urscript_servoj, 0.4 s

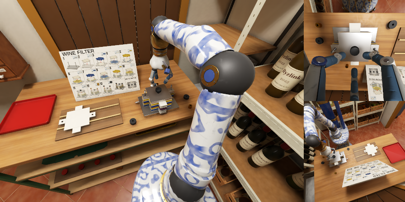R joints 44 19 50 84 -16 83 -55, 500 -46 186, 0 -1 -100, 47 88 -1, 49, tips 0 -33 146, 28 16 146, -28 16 146. Torso joints 420. Base. Camera 15 130 593, 65 -18 -74, -27 -96 0
servoj([0.7617, 0.3372, 0.8783, 1.4716, -0.2736, 1.4553, -0.9624])
rq_move(167)
set_thumb([0.000, -0.033, 0.146])
set_index([0.028, 0.016, 0.146])
set_middle([-0.028, 0.016, 0.146])
set_torso([0.420])
set_base([0.000, 0.000, 0.0000])

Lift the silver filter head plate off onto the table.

servoj([0.7680, 0.3380, 0.8778, 1.4878, -0.2659, 1.4405, -0.9664])
set_base([0.000, 0.000, -0.0001])
